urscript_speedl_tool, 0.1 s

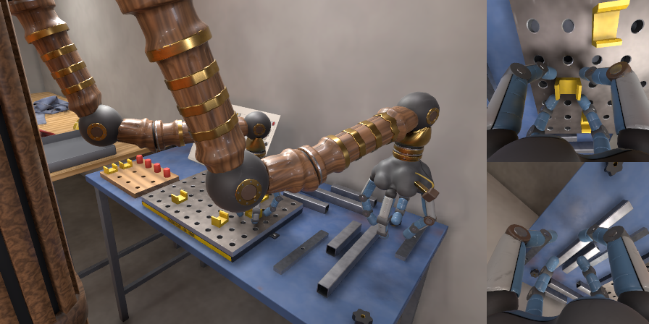R 364 449 665, 0 100 0, -74 0 67, 59, tips 0 -40 179, 39 0 179, 0 40 179, -40 0 179. L 38 550 885, -1 100 0, -100 -1 -5, 62, tips 0 41 179, 41 0 178, 0 -40 178, -40 0 178. Base. Camera 1454, 0 39 92, 100 -1 0

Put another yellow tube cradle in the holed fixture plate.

speedl(in_tool([0.000, 0.000, 0.000, 0.00, 0.00, 0.00]), a=5) # right
rq_move(177) # right
set_thumb([0.000, 0.000, 0.000]) # right
set_index([0.000, 0.000, 0.000]) # right
set_middle([0.000, 0.000, 0.000]) # right
set_ring([0.000, 0.000, 0.000]) # right
speedl(in_tool([0.003, -0.002, -0.002, 0.00, 0.00, 0.00]), a=5) # left
rq_move(167) # left
set_thumb([0.000, -0.010, -0.003]) # left
set_index([-0.014, -0.002, -0.003]) # left
set_middle([0.000, 0.000, 0.000]) # left
set_ring([0.020, -0.004, -0.003]) # left
set_base([0.000, 0.000, 0.00])
